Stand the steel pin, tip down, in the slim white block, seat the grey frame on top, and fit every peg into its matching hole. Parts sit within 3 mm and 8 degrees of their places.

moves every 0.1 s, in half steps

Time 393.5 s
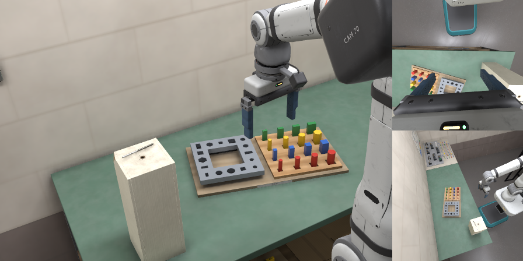C534 R525648461501600500416500446110e556560378

R500500500500500500460
R492500501500504500460
R476500501500512500460
R458500502503524500460
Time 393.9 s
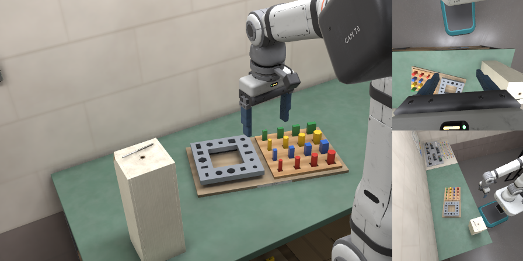C534 R522648461501600500412501452086e556560379

R439500502503534500460
R422498504503544500460
R408500505503552500467
R400500506504556501500
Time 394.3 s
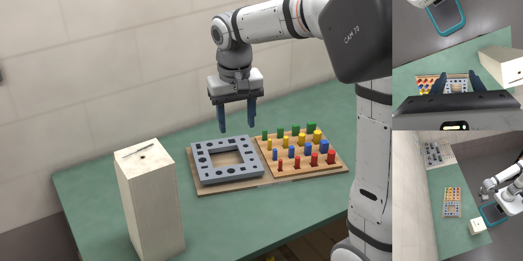C534 R504648461502600503401503485050e551560384

R397498504504556501500
R398498502504556501500
R398500505504558501500
R395504505504558501500
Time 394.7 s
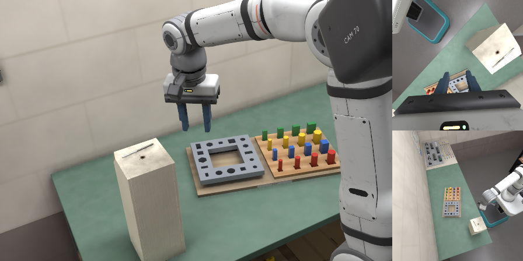C534 R482648462504600505404503527039e542563392

R393506505504556501500
R388510504504556501500
R387516503503556500500
R394520504503552500500
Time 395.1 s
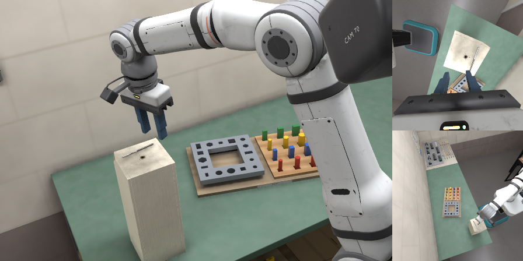C534 R457651462507600506423502564039e526569401

R404520504504544501500
R426516502504534501500
R449512500502524501500
R473506501502514501500
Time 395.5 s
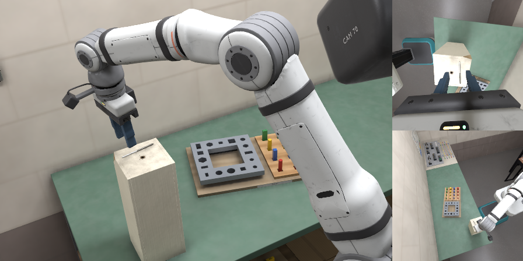C534 R443654463509599506440500580039e513576407

R489502501
hold
hold
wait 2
R502512501500502500478
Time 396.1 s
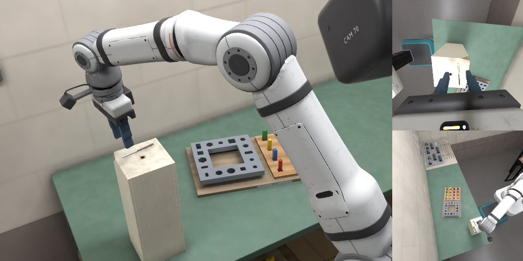C534 R442654463508599507441500581039e512577407

R500528503
R499540502500502500500
R499544502500502500500
R502536501
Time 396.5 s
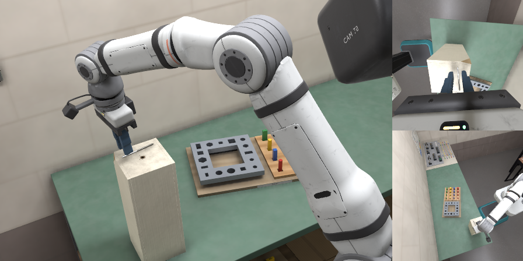C534 R442662463509599506442500582017e510578408

R502526501
R502512501
hold
hold
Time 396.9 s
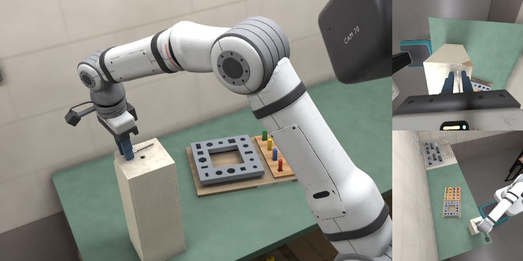C534 R442665463509599506443500582017e510579409

R500502500500502500482
hold
R500502500500500500500
hold
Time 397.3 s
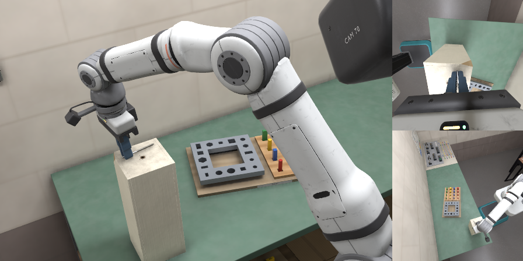C534 R442665463509599506443500582004e510579409

hold
hold
R500492500
R500476500499500502500
R503464500494500508500
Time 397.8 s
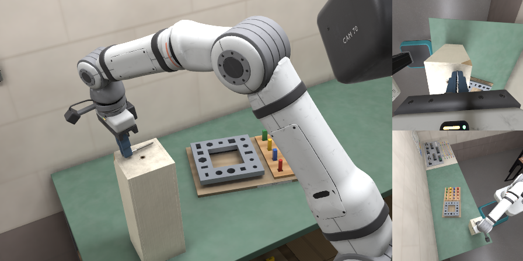C534 R442663464508599506443500582003e510578408

R507462498486500520500
R511464496479500532500
R514462496474500538500
R515462497470500543500
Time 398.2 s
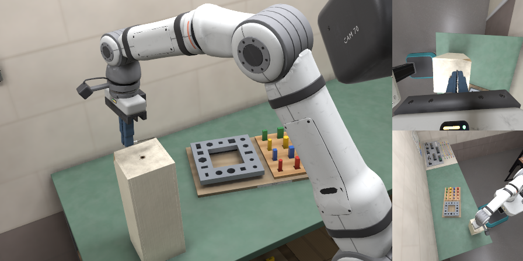C534 R444655463488599492443500582003e519574408

R518464500469500544500
R522468502469500544500
R523472503471500546500
R523476503471500546500
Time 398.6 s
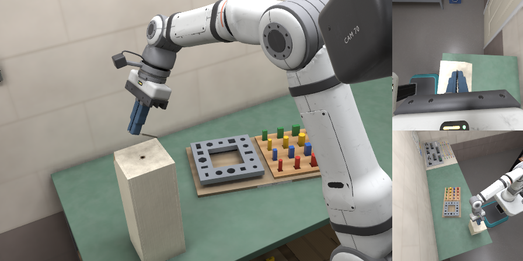C534 R449648463456585470443500582003e529571411

R526482506469500544500
R526486506473500540500
R523490506477500535500
R517494504481500526500
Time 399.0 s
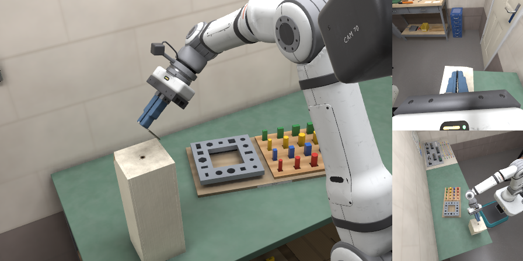C534 R454645464434560455443500582003e535572416

R513496503486500520500
R509496502493500512500
hold
hold
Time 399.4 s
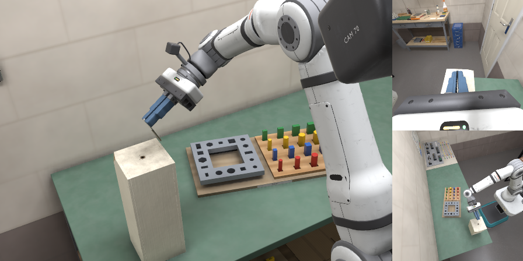C534 R456644465429550451443500582003e536573419

hold
hold
R498498499495500506500
R494496495489500514500
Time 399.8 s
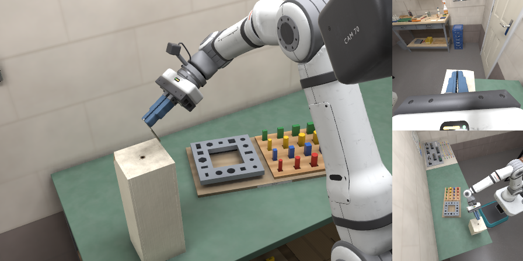C534 R456644464427547450443500582003e535573420

R491496492481500526500
R488494490478500534500
R485498490477500535500
R483502489478500534500
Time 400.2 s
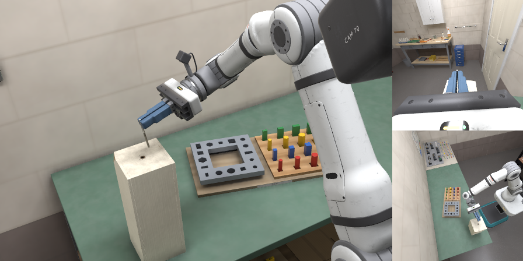C534 R453644462419520444443500582003e534577426

R489514491484500523500
R495522493491500514500
R498514496
hold
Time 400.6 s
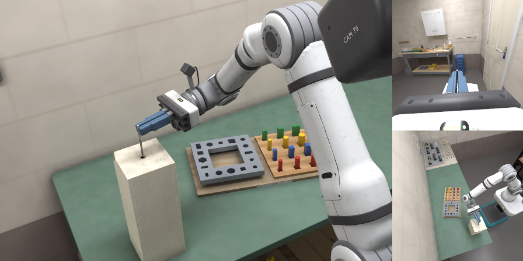C534 R451647461418509444443500582003e531581430

hold
hold
R502506501
R502512501
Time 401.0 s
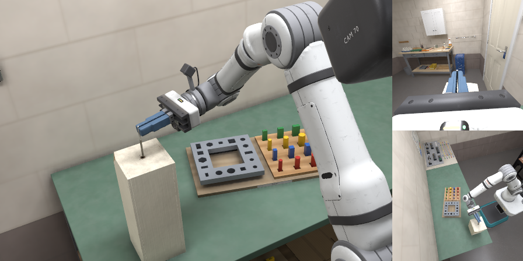C534 R452647461418510444443500582003e531581430

R502514501
R500512500
hold
hold
R497508500
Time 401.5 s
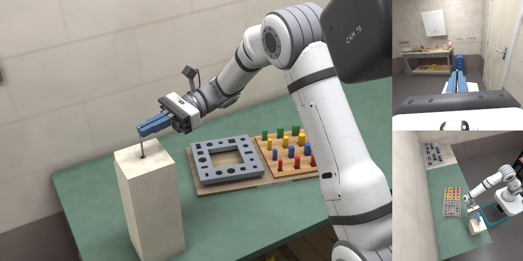C534 R452648461418508444443500582003e531582432

R497502500
R498498499
R500494500
hold
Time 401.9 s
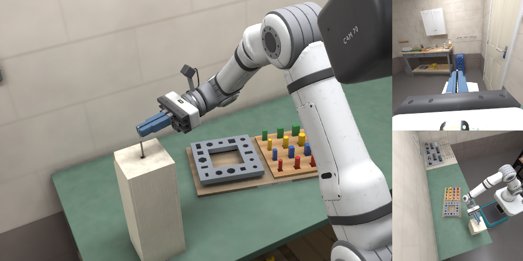C534 R452648461418510444443500582003e531582431

hold
hold
R498504499
R497508497
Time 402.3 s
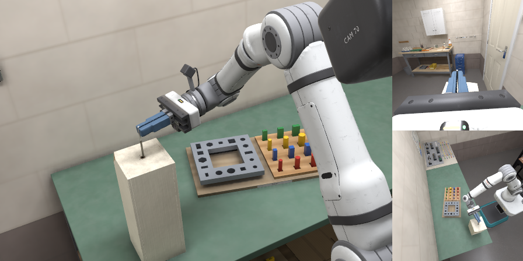C534 R451648461418510444443500582003e531582431

R497510497
R498512499
hold
hold
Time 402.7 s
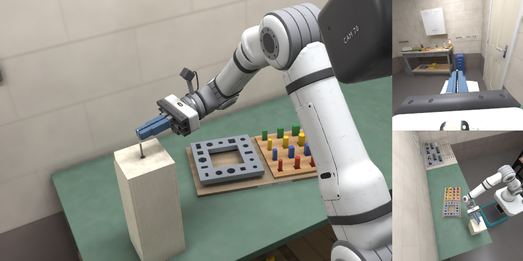C534 R451650461418510444443500582003e530582432

hold
hold
R500512500
R501524498
R500534500
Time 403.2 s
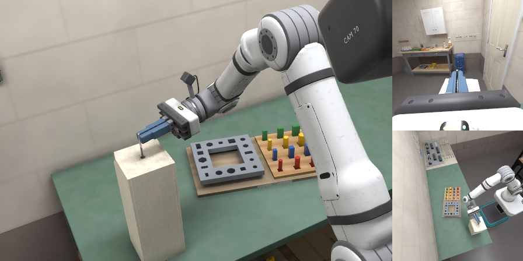C534 R451653461418510444443500582003e530583433

R500538500
R500540500
R500538500
R500530500
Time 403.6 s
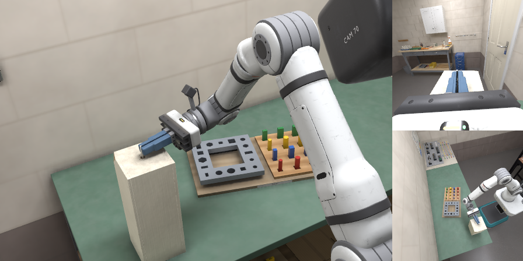C534 R451661461418510443443500582003e528588437

R500520500
hold
hold
R500500500498500499540
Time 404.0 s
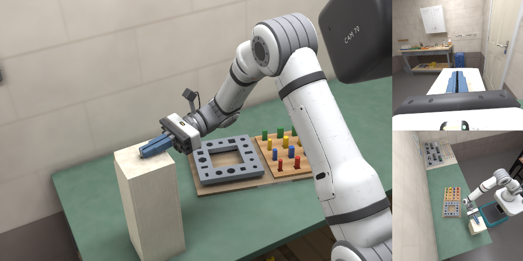C534 R451663461418509443443500582003e527589438

R500500500498500499540
R500498500500500500540
R501494498500500500540
R503480500501500498540
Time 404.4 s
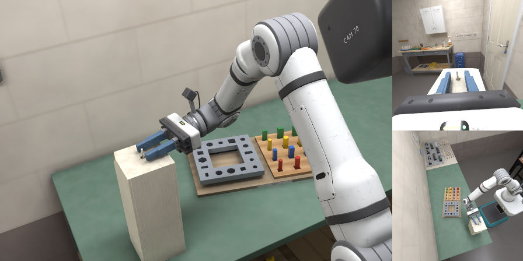C534 R451662461418509443443501582037e527589438

R505468507503500497533
R523466526506504487500
R542474552510506475500
R566494577516510461500
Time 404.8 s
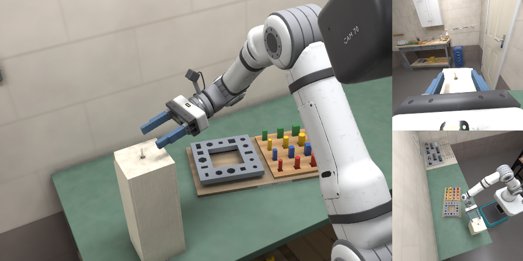C534 R458656469419524447446503584065e532584434

R579518593519512451500
R582540595520514447500
R578560591520514447500
R573580585522514448500
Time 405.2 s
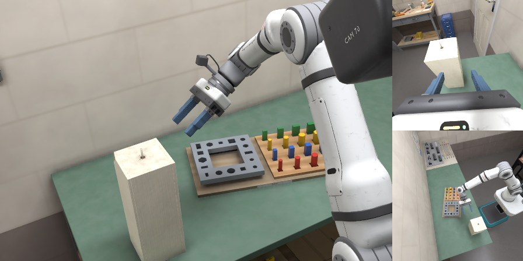C534 R475666490430561461457509590065e539583435

R569596580522512448500
R568604575520512450500
R564606573520514450500
R566606571520514450500
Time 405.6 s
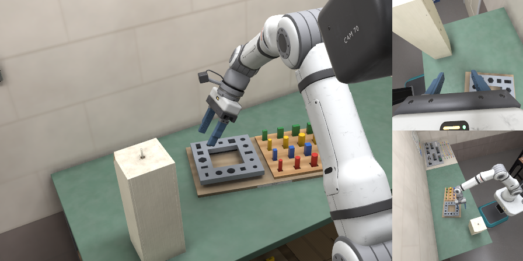C534 R489688506455587479470508595065e539588442

R566606571520512450500
R565608569519512451500
R560606562518512453500
R545598547516510459500
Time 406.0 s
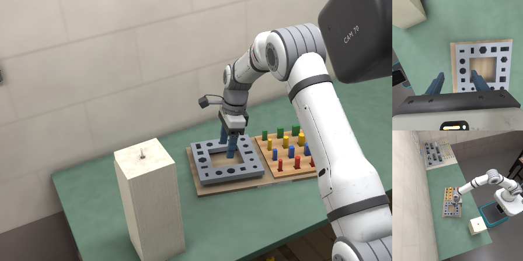C534 R503710521487599494480503598065e535599450

R529588528512506469500
R516570513509504479500
R507550503506502489500
R502526501502500494500
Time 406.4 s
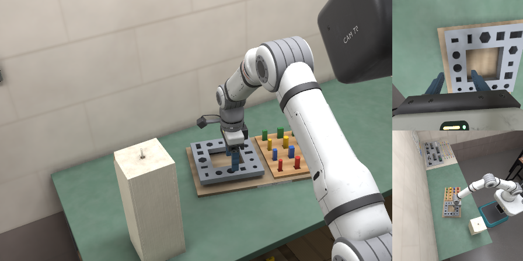C534 R506724524499600500483500599065e531607455

hold
hold
hold
hold
R497512497502502501500
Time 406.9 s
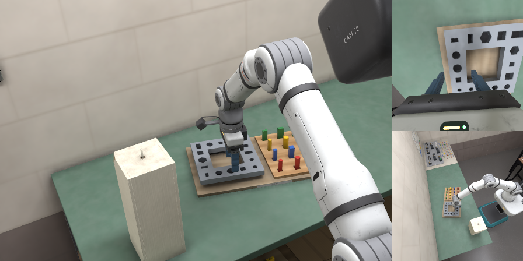C534 R506724524500600500483500599065e530608455

R494526498
R496536499
R497538500
R500532500
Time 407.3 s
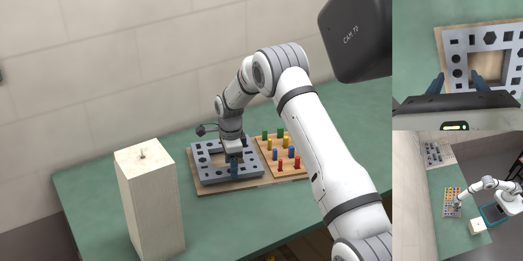C534 R505731524500600500484500599065e529612457

R500524500
R500514500
hold
hold
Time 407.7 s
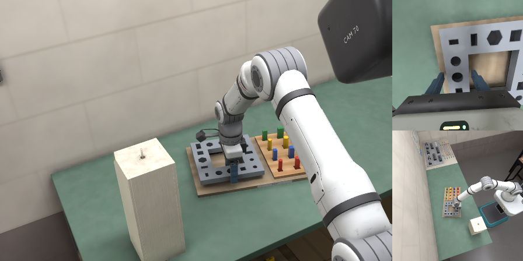C534 R505734524500600500484500599065e529614458

hold
hold
R500500500500500500472
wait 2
R501498498
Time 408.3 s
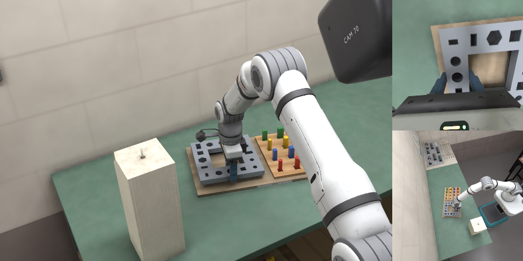C534 R505734524500600500484500599050e529614458

hold
hold
R500496500
R500480500
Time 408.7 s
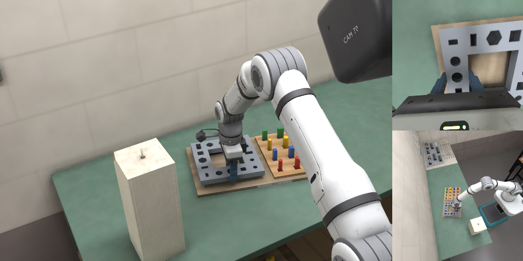C534 R505734524500600500484500599050e529614458

R502460501500498500500
R505434504503490500500
R507414503503480500500
R512414504504464501500
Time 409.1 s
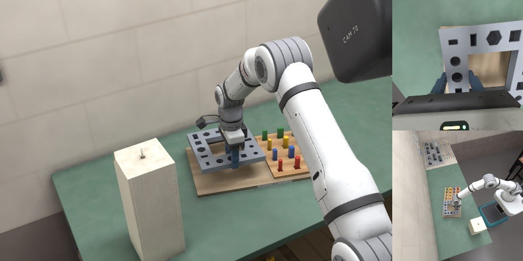C534 R506720524500600499472501596050e531607455

R516426508504450501500
R519434508503444500500
R520434511503444500500
R519432508502446501500
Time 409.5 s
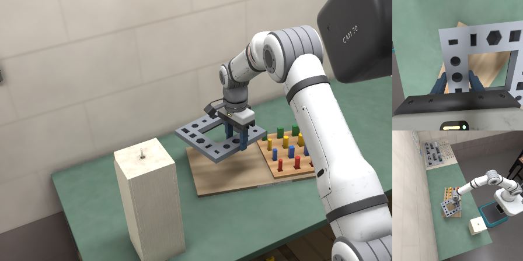C534 R510706526500600500434500576050e534600451

R519432508502446501500
R515432510502444501500
R510432510502444501500
R504430508502444501500
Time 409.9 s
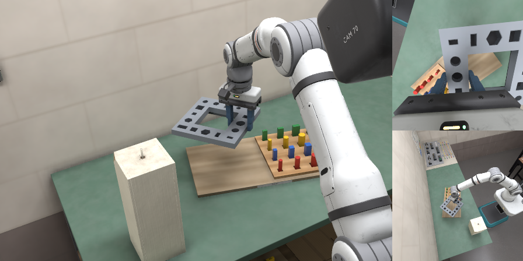C534 R513692528500600499409501541050e537595448

R498428509503446503500
R491426508503446503500
R485424509502444501500
R480424509502444501500
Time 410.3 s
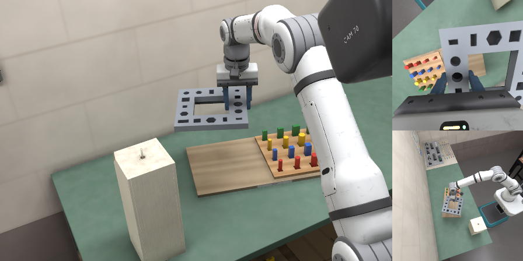C534 R511676530501600500400501498050e537592445

R477424510500446503500
R478424508500446503500
R478424508502444501500
R473430504502444501500
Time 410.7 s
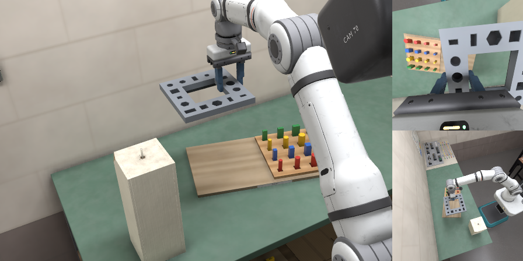C534 R506660532501600500410501456050e535592444

R468438498500446503500
R460450488499446502500
R454458481499444502500
R445470473499444502500
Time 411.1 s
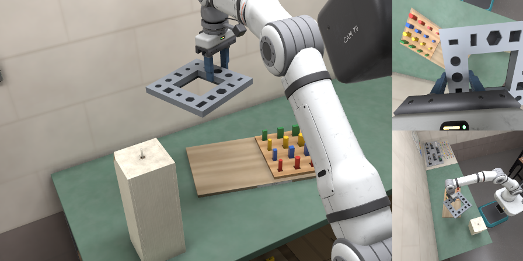C534 R496650529501600500437501423050e532592443

R440478466499444502500
R435486460499444502500
R433490456499446502500
R433492453497446503500
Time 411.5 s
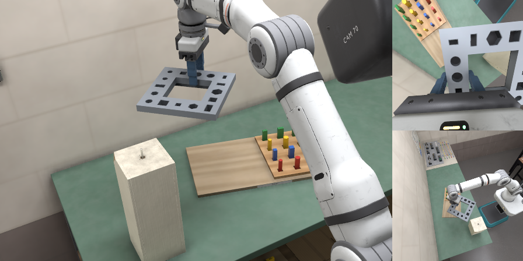C534 R482648520501600501475501403050e526590438

R431492452496446502500
R426494448496444502500
R421496439497446503500
R418498423499450502500
